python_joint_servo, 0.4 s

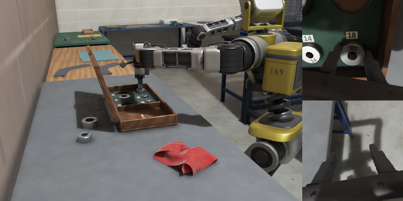R joints 108 36 -106 106 69 -78 88, 530 -155 118, 52 -14 -84, -25 -97 0, 64. L joints 87 23 -90 62 -92 88 -96, 567 152 32, 0 0 -100, 70 -72 0, 44. Torso joints 360. Base. Camera -448 1117 470, 66 -67 -34, -72 -69 -2
right.servo_j([1.880, 0.627, -1.853, 1.851, 1.206, -1.362, 1.532])
right.gripper.move(0.064)
left.servo_j([1.524, 0.400, -1.563, 1.090, -1.608, 1.541, -1.681])
left.gripper.move(0.044)
torso.move(0.360)
base.move(0.000, 0.000, 0.000)

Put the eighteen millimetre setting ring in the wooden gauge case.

left.servo_j([1.520, 0.399, -1.564, 1.088, -1.610, 1.537, -1.681])
left.gripper.move(0.059)
